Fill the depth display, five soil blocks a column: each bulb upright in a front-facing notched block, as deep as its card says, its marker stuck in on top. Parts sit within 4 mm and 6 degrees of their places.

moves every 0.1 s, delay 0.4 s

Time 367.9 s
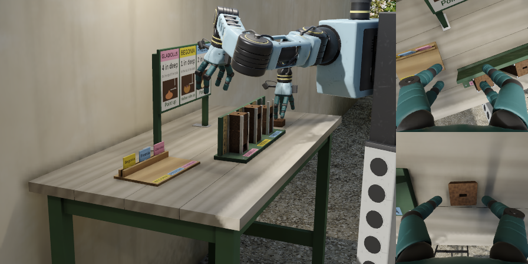C514 R588613788500600500539500592069t519457631i519543631m481592615r481408615e664552791 L510566675483597520573499569070t518543631i519457631m481457631r481543631e536536592

hold
hold
L502499500
R502499499 L502499501
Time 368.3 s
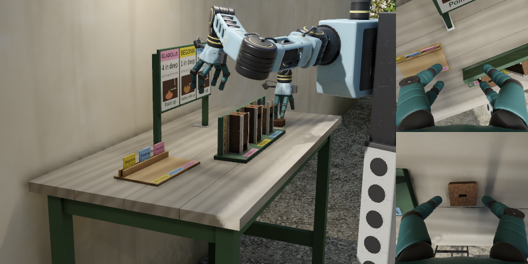C514 R588613788500600500539500592069t519457631i519543631m481592615r481408615e664552791 L508566673483597519573500568070t518543631i519457631m481457631r481543631e537536592

hold
hold
L502499500
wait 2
R501504501500499500500
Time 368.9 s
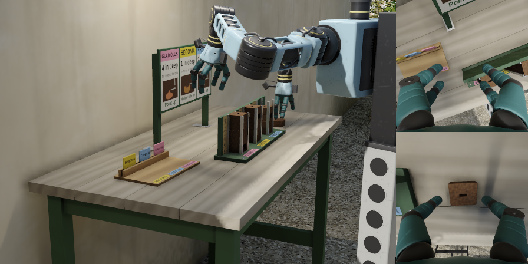C514 R588613788500600500539500592069t519457631i519543631m481592615r481408615e665552791 L508566673482597519573500568070t518543631i519457631m481457631r481543631e537536592

R502509502500498500500
R502513502
R502513501
R501512501
R501509500
